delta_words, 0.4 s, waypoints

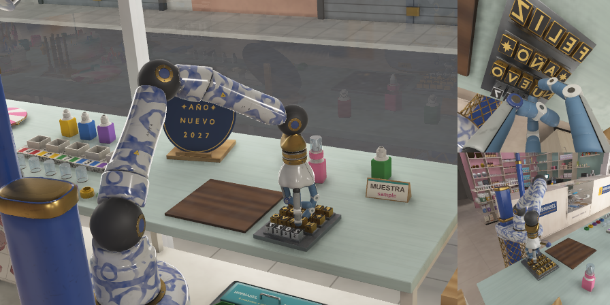R 96 891 1656, 1 100 -3, 82 -3 -57, 28, tips 0 28 103, 17 7 146, -17 8 147. Base. Camera 938, -3 39 92, 100 9 0

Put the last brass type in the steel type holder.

R down 7 tipaway 0 close 15t500500499i498503501m503502500 B500500500
